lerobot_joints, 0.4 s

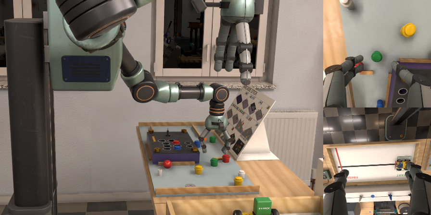R joints 28 97 125 -67 109 127, 330 -399 534, 0 0 -100, 0 100 0, 126, tips 0 -75 146, 12 74 147, -12 74 147. L joints 25 26 60 23 -87 -14, 524 457 80, 0 0 -100, -100 2 0, 63, tips 0 41 145, 12 -39 147, -12 -39 146. Torso joints 906. Base. Camera 101 -1175 649, 12 97 -23, 99 -12 2
{"right_j1.pos": 28.5, "right_j2.pos": 97.5, "right_j3.pos": 125.4, "right_j4.pos": -67.1, "right_j5.pos": 108.9, "right_j6.pos": 127.3, "right_grip.pos": 100, "right_thumb_x.pos": 0.0, "right_thumb_y.pos": -74.9, "right_thumb_z.pos": 145.6, "right_index_x.pos": 11.5, "right_index_y.pos": 73.7, "right_index_z.pos": 146.7, "right_middle_x.pos": -11.5, "right_middle_y.pos": 73.7, "right_middle_z.pos": 146.7, "left_j1.pos": 24.9, "left_j2.pos": 25.9, "left_j3.pos": 60.1, "left_j4.pos": 23.4, "left_j5.pos": -87.5, "left_j6.pos": -13.6, "left_grip.pos": 50, "left_thumb_x.pos": 0.0, "left_thumb_y.pos": 40.7, "left_thumb_z.pos": 145.3, "left_index_x.pos": 11.5, "left_index_y.pos": -39.1, "left_index_z.pos": 147.0, "left_middle_x.pos": -11.5, "left_middle_y.pos": -39.2, "left_middle_z.pos": 146.5, "t1.pos": 906.4, "forward.pos": 0.0, "left.pos": 0.0, "turn_left.pos": 0.0}

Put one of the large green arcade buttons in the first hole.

{"right_j1.pos": 28.4, "right_j2.pos": 97.6, "right_j3.pos": 125.4, "right_j4.pos": -67.1, "right_j5.pos": 108.7, "right_j6.pos": 127.3, "right_grip.pos": 100, "right_thumb_x.pos": 0.0, "right_thumb_y.pos": -74.9, "right_thumb_z.pos": 145.6, "right_index_x.pos": 11.5, "right_index_y.pos": 73.6, "right_index_z.pos": 146.8, "right_middle_x.pos": -11.5, "right_middle_y.pos": 73.6, "right_middle_z.pos": 146.8, "left_j1.pos": 25.9, "left_j2.pos": 24.4, "left_j3.pos": 53.7, "left_j4.pos": 22.0, "left_j5.pos": -82.3, "left_j6.pos": -15.3, "left_grip.pos": 30, "left_thumb_x.pos": 0.0, "left_thumb_y.pos": 27.5, "left_thumb_z.pos": 145.3, "left_index_x.pos": 11.5, "left_index_y.pos": -26.1, "left_index_z.pos": 146.9, "left_middle_x.pos": -11.5, "left_middle_y.pos": -26.3, "left_middle_z.pos": 146.5, "t1.pos": 906.4, "forward.pos": -0.1, "left.pos": 0.1, "turn_left.pos": 0.0}
